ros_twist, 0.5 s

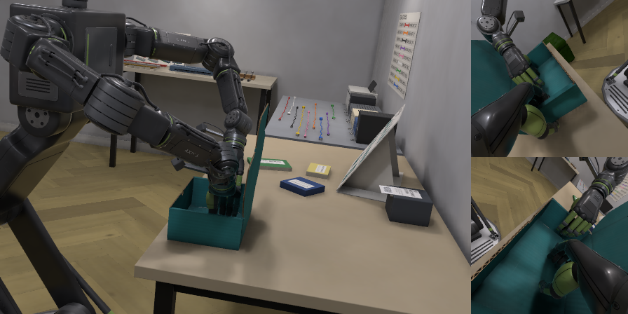R 449 -41 777, 0 0 -100, -13 99 0, 48, tips 15 18 124, 21 82 125, 4 80 125, -12 83 122, -28 85 109. L 418 115 792, 1 -4 -100, -12 99 -4, 33, tips 15 -23 125, 21 -71 125, 3 -72 127, -13 -71 122, -27 -73 110. Base. Camera 764 -1268 1293, -22 94 -26, 96 25 11

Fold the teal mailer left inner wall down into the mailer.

right_twist: {linear: {x: 0.000, y: 0.000, z: 0.000}, angular: {x: 0.00, y: 0.00, z: 0.00}}
right_gripper: {position: 0.055}
right_thumb: {thumb_x: 0.000, thumb_y: 0.000, thumb_z: 0.000}
right_index: {index_x: 0.000, index_y: 0.000, index_z: 0.000}
right_middle: {middle_x: 0.000, middle_y: 0.000, middle_z: 0.000}
right_ring: {ring_x: 0.000, ring_y: 0.000, ring_z: 0.000}
right_little: {little_x: 0.000, little_y: 0.000, little_z: 0.000}
left_twist: {linear: {x: 0.000, y: -0.001, z: 0.002}, angular: {x: 0.01, y: 0.00, z: 0.00}}
left_gripper: {position: 0.024}
left_thumb: {thumb_x: 0.000, thumb_y: -0.017, thumb_z: -0.001}
left_index: {index_x: 0.000, index_y: 0.000, index_z: 0.000}
left_middle: {middle_x: 0.001, middle_y: 0.003, middle_z: -0.002}
left_ring: {ring_x: 0.000, ring_y: 0.000, ring_z: 0.000}
left_little: {little_x: 0.001, little_y: 0.018, little_z: 0.001}
cmd_vel: {linear: {x: 0.000, y: 0.000}, angular: {z: 0.000}}
